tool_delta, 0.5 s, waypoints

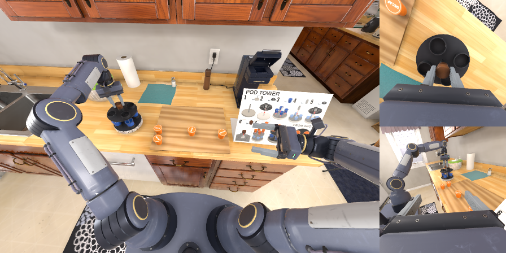R 244 384 266, -93 18 33, 35 7 93, 110. L -400 470 547, 0 100 0, -93 0 -38, 34. Base. Camera 1547, 0 77 63, 100 0 0

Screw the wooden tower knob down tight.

R500500499500500500500 L500500499500500500511 B500500500
